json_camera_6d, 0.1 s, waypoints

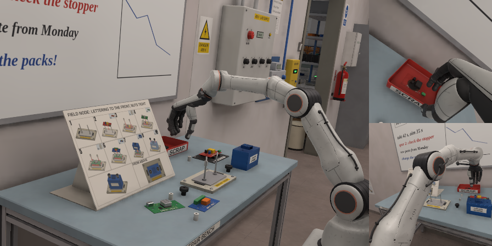R -18 45 1828, -14 97 22, -85 -23 48, 49, tips 18 32 176, 30 103 178, 6 102 178, -18 103 173, -39 106 155. Base. Camera 513, 10 -97 -21
{"arm": {"position": [-0.018, 0.045, 1.828], "rotation": [-0.514, 0.118, -0.850, -0.847, -0.227, 0.481], "gripper": 0.049, "thumb": [0.018, 0.032, 0.176], "index": [0.030, 0.103, 0.178], "middle": [0.006, 0.102, 0.178], "ring": [-0.018, 0.103, 0.173], "little": [-0.039, 0.106, 0.155]}, "base": [0.000, 0.000, 0.000]}

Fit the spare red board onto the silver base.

{"arm": {"position": [0.076, 0.052, 1.828], "rotation": [-0.512, 0.106, -0.852, -0.853, -0.180, 0.490], "gripper": 0.049, "thumb": [0.018, 0.031, 0.176], "index": [0.030, 0.102, 0.178], "middle": [0.006, 0.103, 0.177], "ring": [-0.018, 0.103, 0.173], "little": [-0.039, 0.106, 0.155]}, "base": [0.000, 0.000, 0.001]}
